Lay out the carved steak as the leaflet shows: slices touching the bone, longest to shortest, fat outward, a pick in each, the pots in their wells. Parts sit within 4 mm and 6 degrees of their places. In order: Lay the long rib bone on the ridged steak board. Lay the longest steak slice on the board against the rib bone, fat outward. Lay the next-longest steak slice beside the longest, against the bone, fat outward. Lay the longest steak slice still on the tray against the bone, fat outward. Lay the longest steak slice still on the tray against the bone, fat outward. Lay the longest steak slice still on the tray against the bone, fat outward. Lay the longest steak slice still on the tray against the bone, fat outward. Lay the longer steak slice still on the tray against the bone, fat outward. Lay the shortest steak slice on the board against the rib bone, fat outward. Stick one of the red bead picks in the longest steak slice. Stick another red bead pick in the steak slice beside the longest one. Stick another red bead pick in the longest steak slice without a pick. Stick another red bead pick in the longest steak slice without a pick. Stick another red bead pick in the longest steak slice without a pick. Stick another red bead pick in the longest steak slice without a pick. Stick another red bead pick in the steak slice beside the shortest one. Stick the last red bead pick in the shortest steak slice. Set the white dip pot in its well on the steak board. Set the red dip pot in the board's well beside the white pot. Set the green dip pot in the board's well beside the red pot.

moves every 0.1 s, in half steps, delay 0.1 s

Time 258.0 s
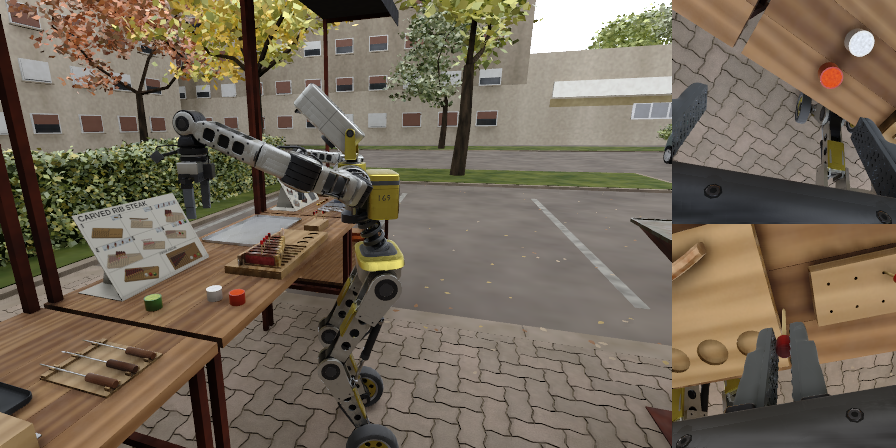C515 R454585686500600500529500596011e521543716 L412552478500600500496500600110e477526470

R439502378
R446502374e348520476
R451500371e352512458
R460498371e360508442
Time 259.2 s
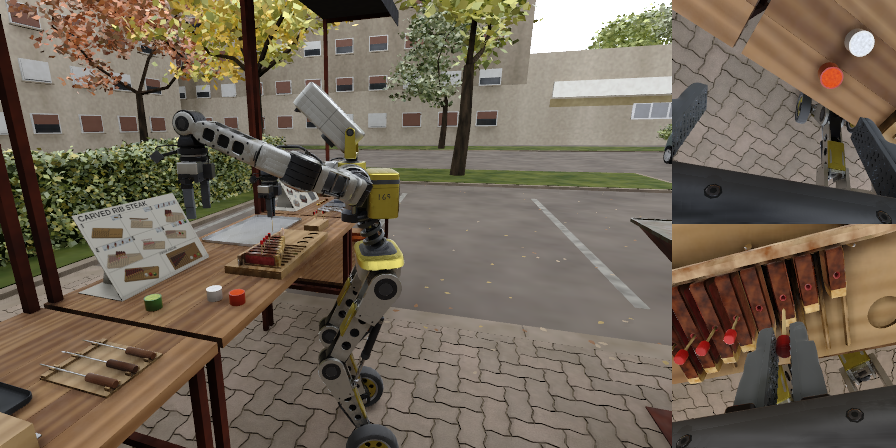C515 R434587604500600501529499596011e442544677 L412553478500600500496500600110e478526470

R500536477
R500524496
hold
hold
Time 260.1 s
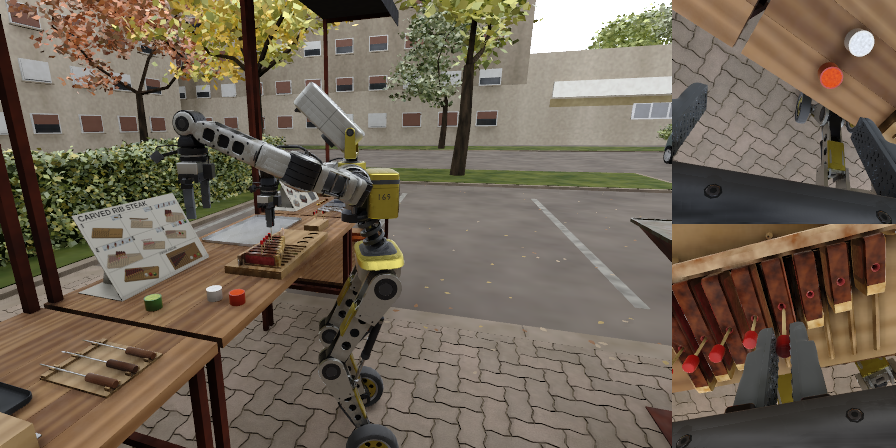C515 R434595599497600501530500596011e439548670 L412552478500600500496500600110e478526470

R500522500
R500526500
R500528500
R498526501
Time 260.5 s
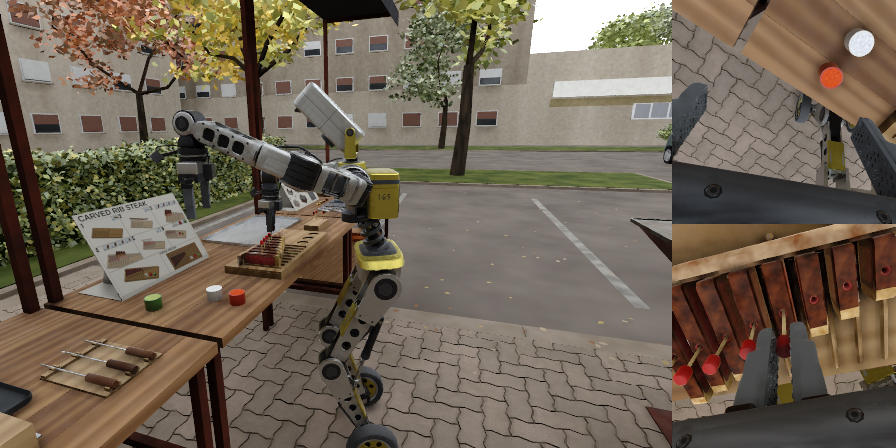C515 R434600598496600501530500596011e439551670 L412552478500600500496500600110e478526470

R500516500
R500504500501500502500
hold
hold
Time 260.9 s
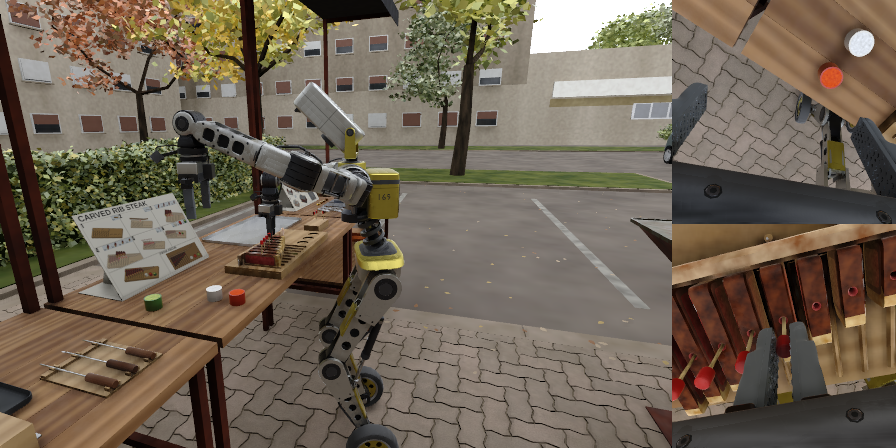C515 R434603598496600501530500596011e440552670 L412552478500600500496500600110e478526470

R500500500500500500511
hold
hold
hold
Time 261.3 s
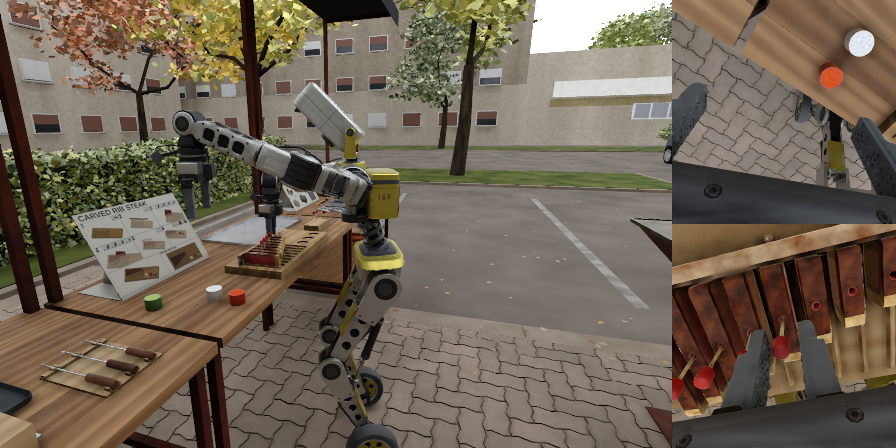C515 R434603598496600501530500596022e439552670 L412552478500600500496500600110e478526470

R500498500
R500482500
R499460503
R501436513
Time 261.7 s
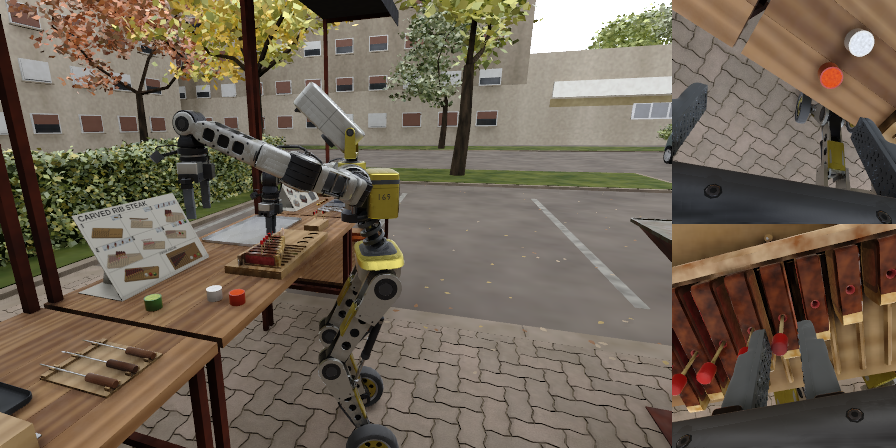C515 R434601599496600501530500596022e439552670 L412553478500600500496500600110e478526470

R503424533
R503444574
R505476613501500497500
R508496634
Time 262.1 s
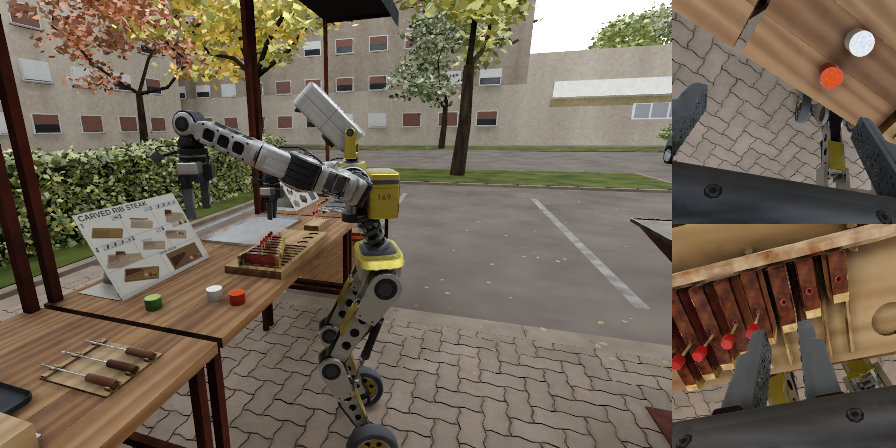C515 R434588610495600501530500596022e443545677 L412553478500600500496500600110e478526470

R511500636
R518502635501500497500
R522502635
R525502636
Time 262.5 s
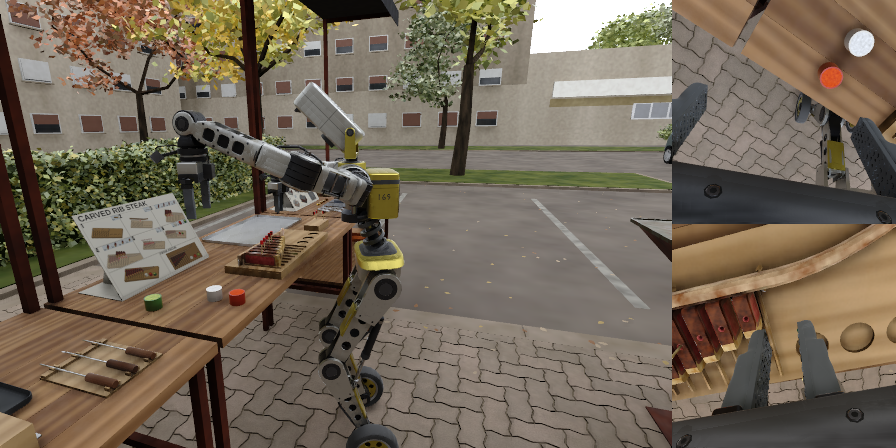C515 R437588639497600501530500596022e463547702 L412553478500600500496500600110e478526470

R530500633501500497500
R536500631
R540500629
R544500629e632498514
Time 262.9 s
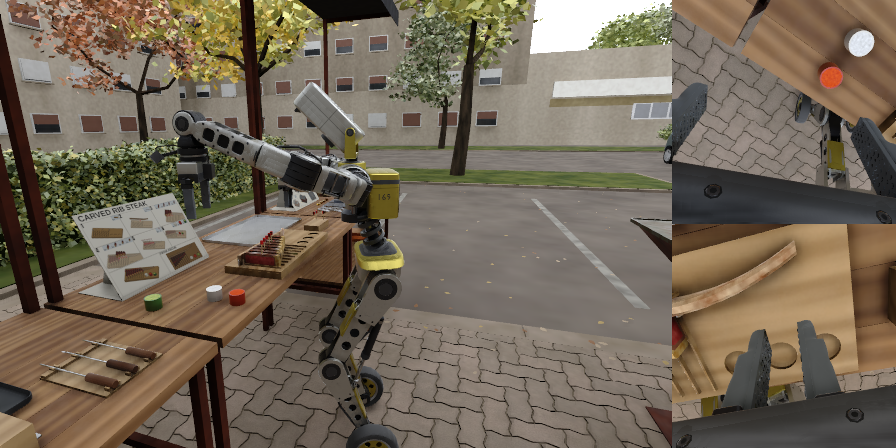C515 R444588668498600500530500596022e493547715 L412553478500600500496500600110e478526470

R549500626499500498500e626504502
R556500625e614506490
R557500624
R560506620502500499500
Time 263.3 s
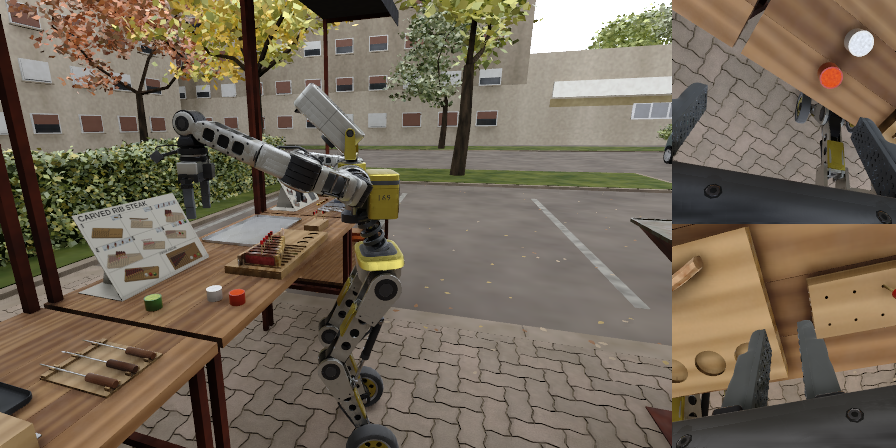C515 R455588695499600499530501595022e521547716 L412552478500600500496500600110e477526470

R559514611
R549538589501498497500e552504482
R537558564
R517556534502500499500
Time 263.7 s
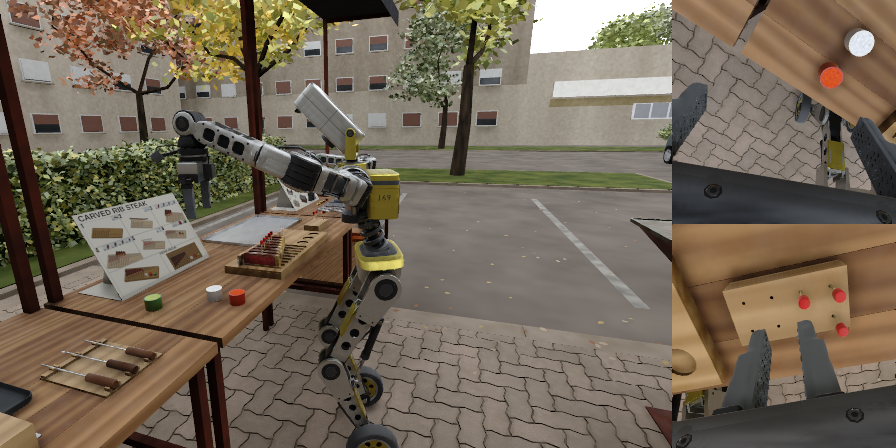C515 R467594717500600499529501596022e538547711 L412553478500600500496500600110e477526470

R507542512
R502524503
hold
hold
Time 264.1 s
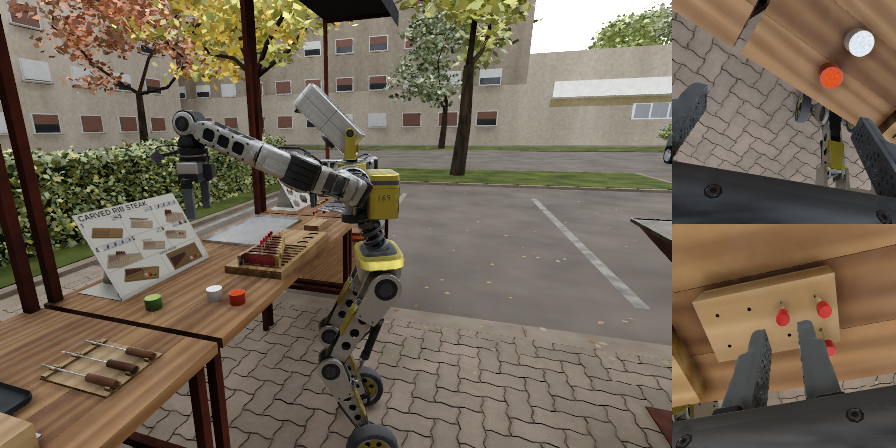C515 R469601720500600500529500596022e540547710 L412552478500600500496500600110e477526470

hold
R497514499
R497530499
R497540499
R500540500
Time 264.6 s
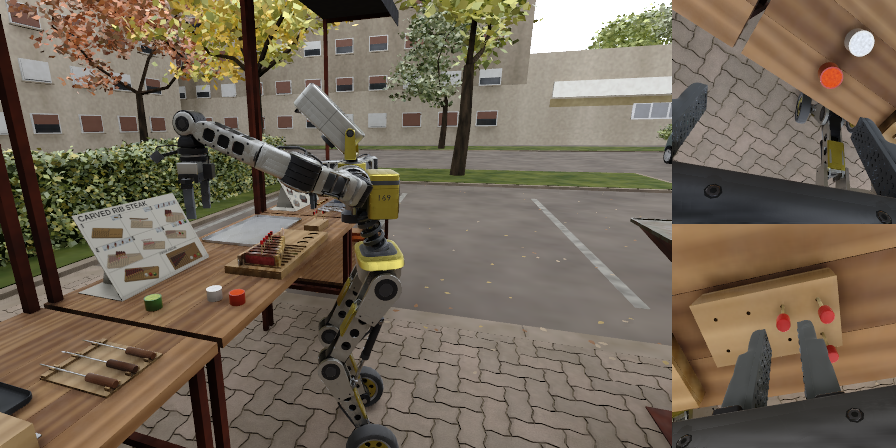C515 R469605720500600500529500596022e540546710 L412552478500600500496500600110e477526470

R500534500
R500526500e497508502
R500514500
hold
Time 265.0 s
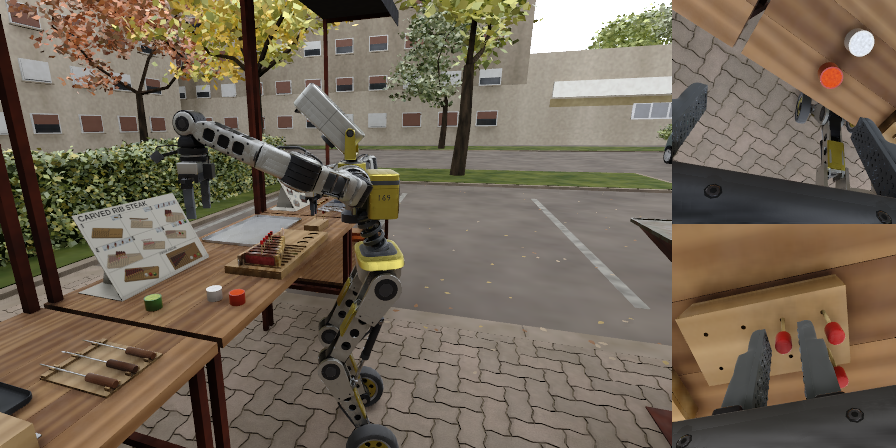C515 R468612720500600500529500596022e539547711 L412553478500600500496500600110e477526470

hold
R500500500500500500494
hold
R500500500500500500494
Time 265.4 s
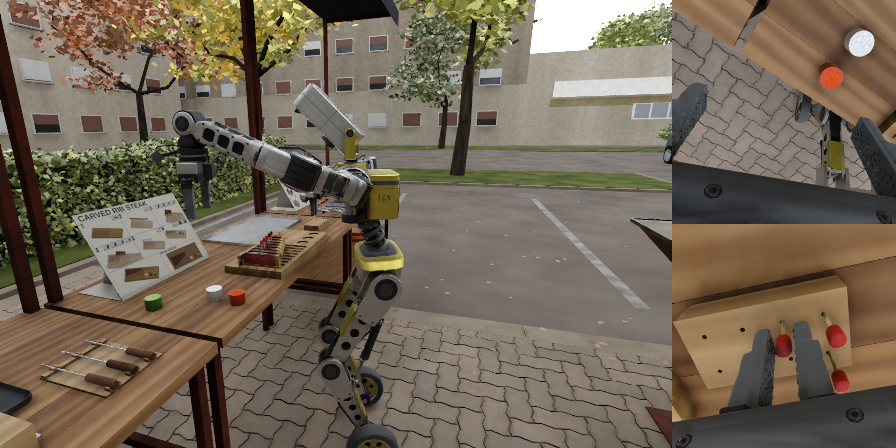C515 R468613720500600500529500596016e539547711 L412552478500600500496500600110e477526470

hold
R500500500500500500496
hold
R500496500
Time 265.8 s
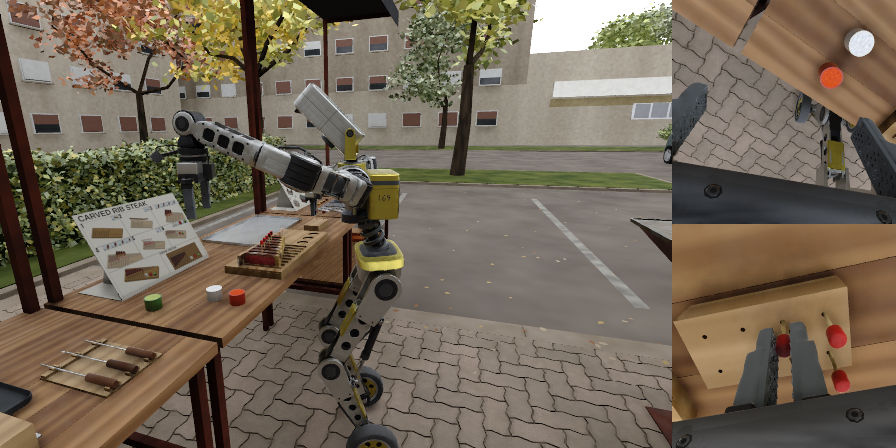C515 R468613720500600500529500596011e539547711 L412552478500600500496500600110e477526470

R500482500
R500464500
R500440500
R500420500
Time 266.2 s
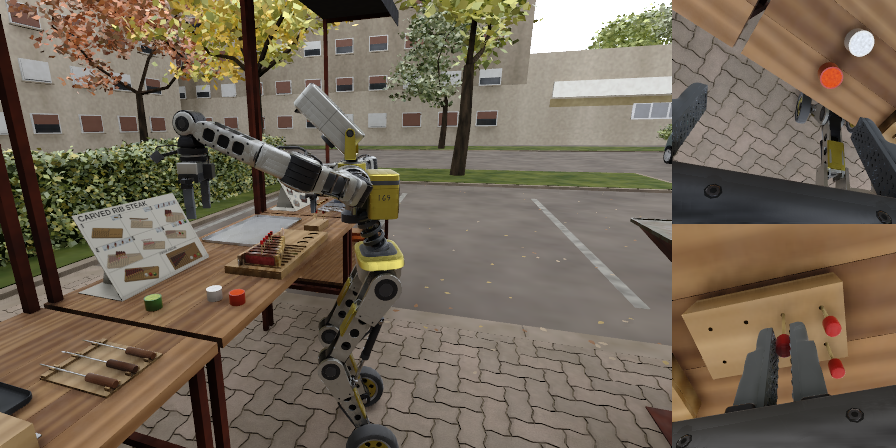C515 R468607720500600500529500596011e540547710 L412552478500600500496500600110e477526470

R498410497e497504502
R493412488
R472434456
R451460419e448480518
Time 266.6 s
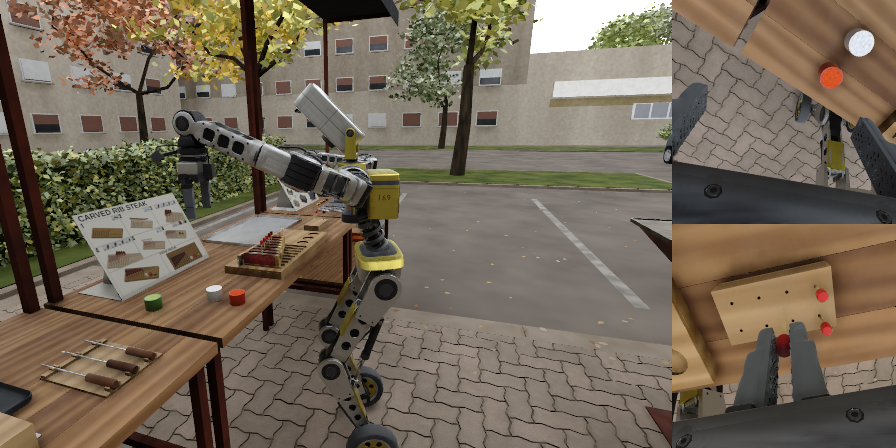C515 R467588718500600500530500595011e539547711 L412552478500600500496500600110e477526470

R440484396e430484522
R438496388
R439500385
R444502382
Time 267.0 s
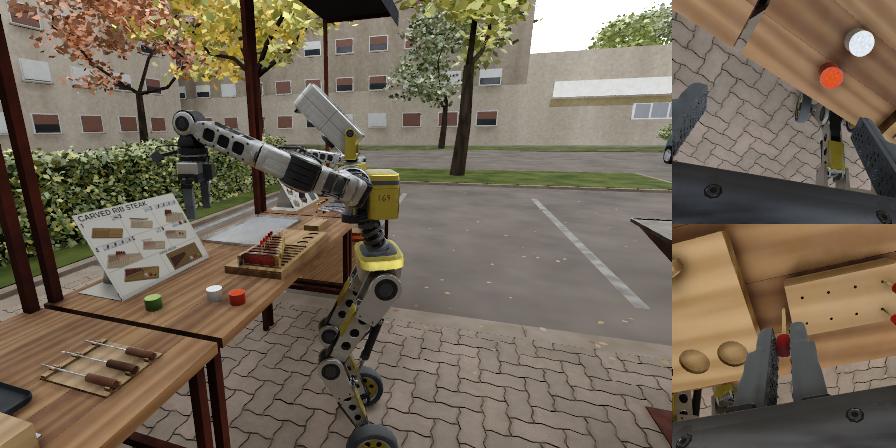C515 R454585696500600500529499596011e525544715 L412552478500600500496500600110e477526470

R450500381
R454500379
R458500379
R463500376e371506468 Le500500500
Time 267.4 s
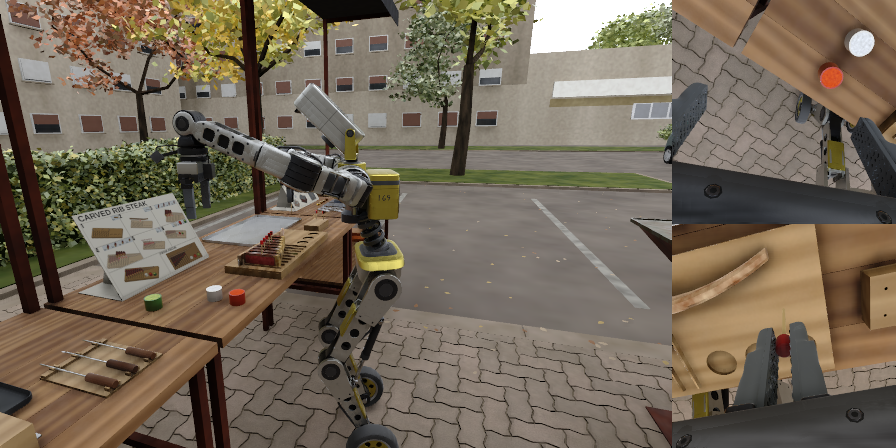C515 R444585670500600500529500596011e500547717 L412552478500600500496500600110e477526470

R470500375e374498453
R474500374
R478500374
R483500374
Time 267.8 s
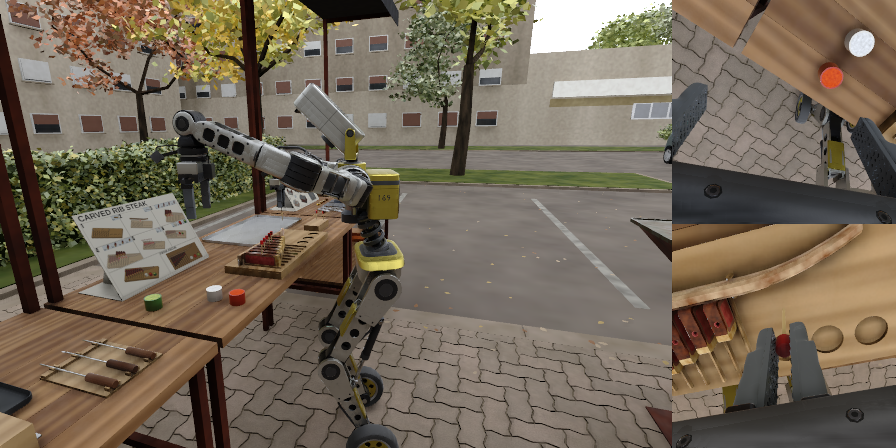C515 R437585642500600500529500596011e471548707 L412552478500600500496500600110e477526470

R489500373
R493504375e415484404
R496516392e435486411
R496532417e457500433
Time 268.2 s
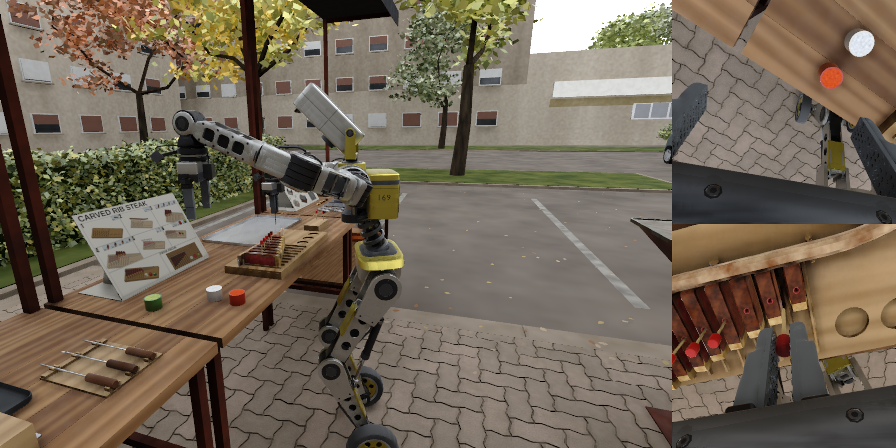C515 R435586615500600500529499596011e449546687 L412552478500600500496500600110e477526470

R498538453e477516460
R499534482
R501522497
hold
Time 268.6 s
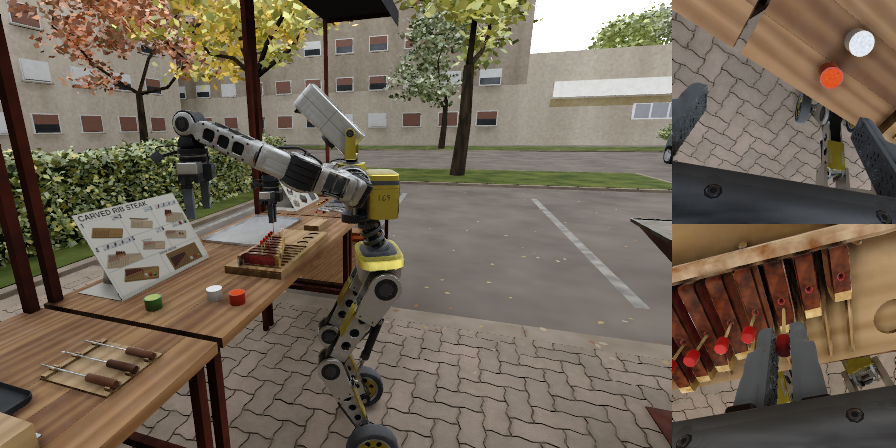C515 R435593607500600500530500596011e443548678 L412553478500600500496500600110e477526470

hold
hold
R500508500501500506500
R501518497503500510500
R501520497502500508500
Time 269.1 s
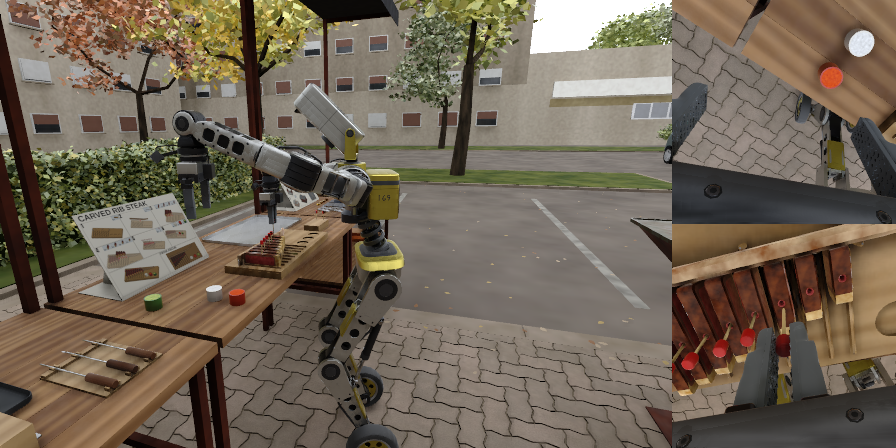C515 R434594607499600500530500596011e443549678 L412552478500600500496500600110e477526470

R499518498
R500522500
R500526500
R500528500
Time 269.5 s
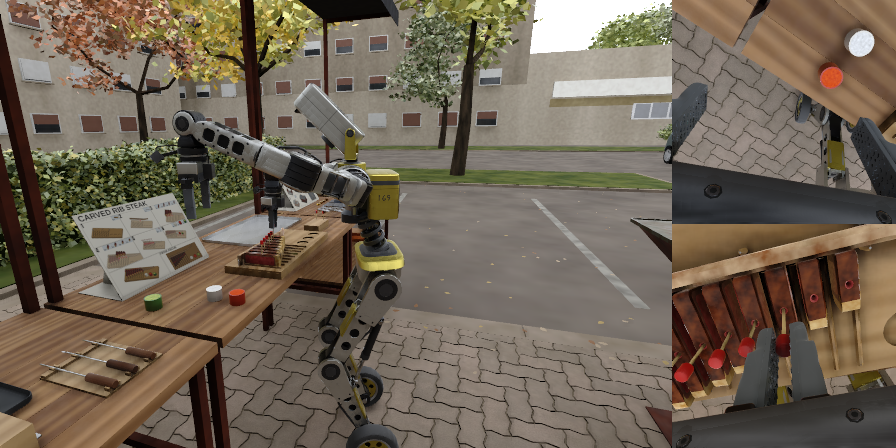C515 R435598606495600501530500596011e443551677 L412552478500600500496500600110e477526470

R500526500
R500516500
hold
hold
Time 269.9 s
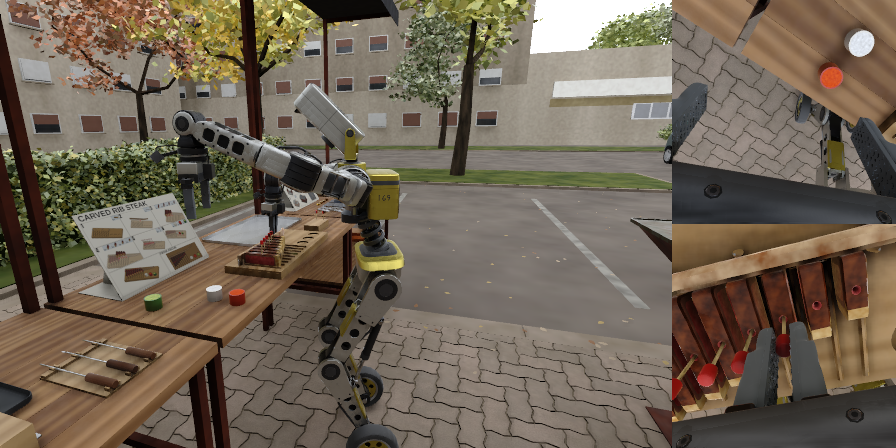C515 R435603606495600501530500596011e443553677 L412552478500600500496500600110e477526470

R500500500500500500511
hold
hold
hold
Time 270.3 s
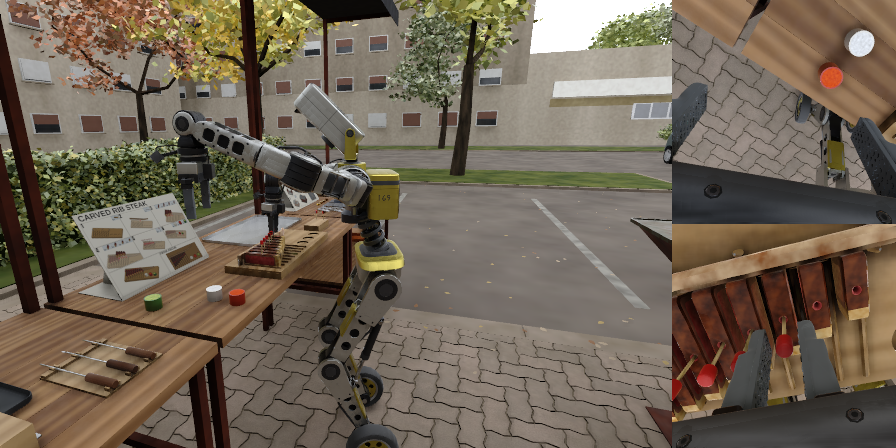C515 R435604606495600501530501596022e443554677 L412553478500600500496500600110e477526470

R500496500
R500480500
R499460503
R501436513
R501424534
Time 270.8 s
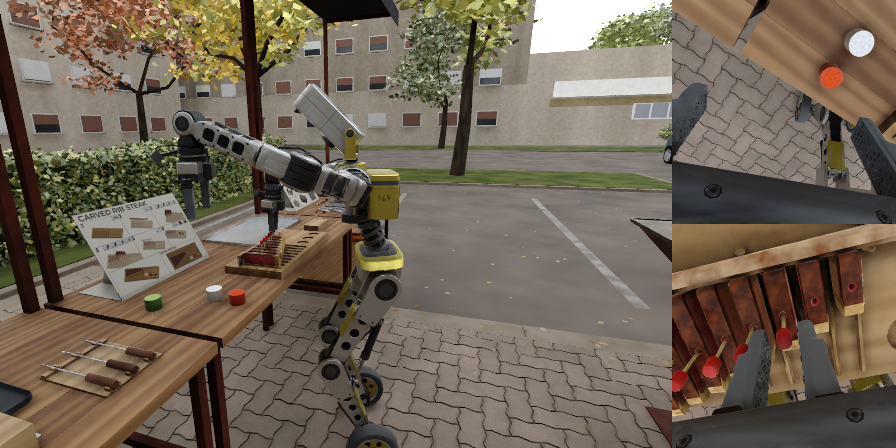C515 R435599606495600501530500596022e443551677 L412553478500600500496500600110e477526470

R504446576499500498500
R508478615
R510496635
R514500637501500497500
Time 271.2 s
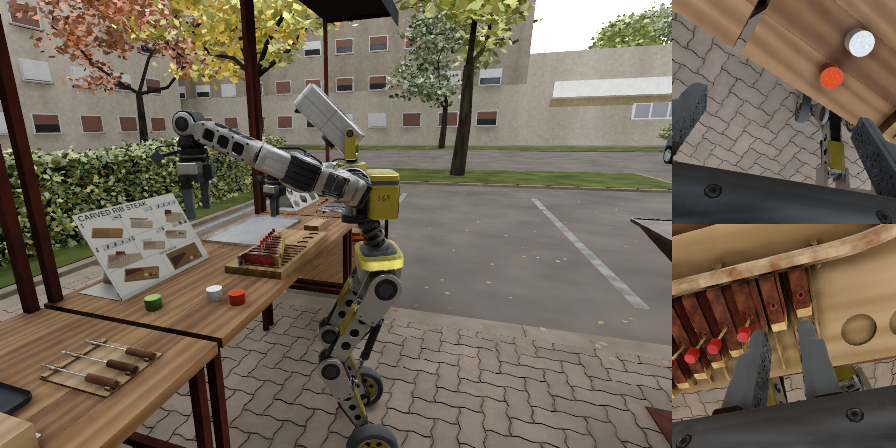C515 R435588622495600500530501596022e452547691 L412553478500600500496500600110e477526470

R519500637
R522500635
R528502634501500497500
R533500633
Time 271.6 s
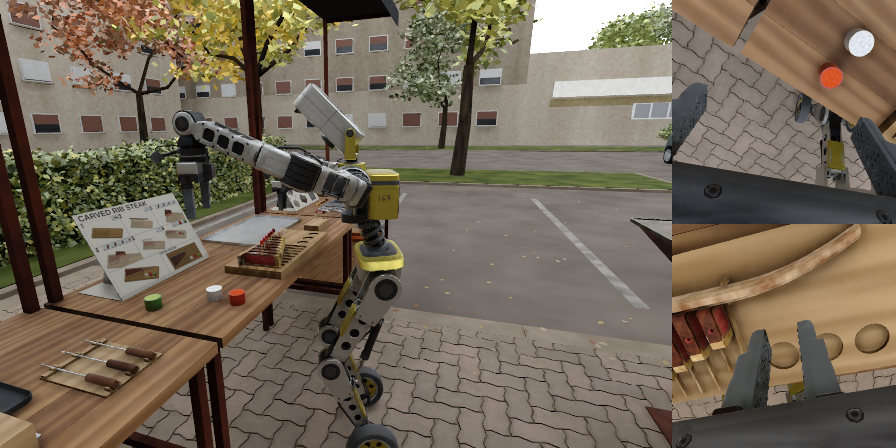C515 R439588651496600500530501596022e479548711 L412553478500600500496500600110e477526470

R537500633
R541500631502500499500
R546500628501500497500e618496501
R550500628e605504490
